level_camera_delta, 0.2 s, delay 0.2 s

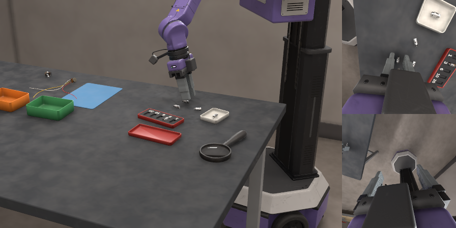R 53 319 1870, 0 100 0, -25 0 97, 94. L 54 598 1516, 23 97 -12, -46 0 -89, 26. Camera 628, 0 40 92, 100 0 0

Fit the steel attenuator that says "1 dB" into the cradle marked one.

R500500500 L500512501500498500500
